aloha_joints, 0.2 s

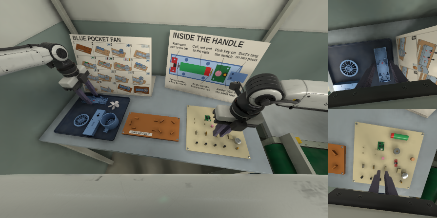R joints 92 62 -105 133 -98 80 -101, 326 -235 50, 0 0 -100, -14 -99 1, 16. L joints 93 49 -112 66 100 -73 99, 549 407 24, 0 0 -100, 99 -11 0, 54. Torso joints 343. Base. Head 0 55. Camera 142 0 495, 57 0 -82, 0 -100 0
[1.629, 0.861, -1.954, 1.158, 1.752, -1.278, 1.720, 0.43, 1.613, 1.083, -1.826, 2.313, -1.703, 1.403, -1.765, 0.12, 0.343, 0.000, 0.000, 0.000, 0.000, 0.960]

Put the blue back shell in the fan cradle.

[1.624, 0.860, -1.953, 1.157, 1.749, -1.272, 1.722, 0.43, 1.613, 1.083, -1.826, 2.313, -1.703, 1.403, -1.765, 0.12, 0.343, 0.000, 0.000, 0.000, -0.001, 0.959]
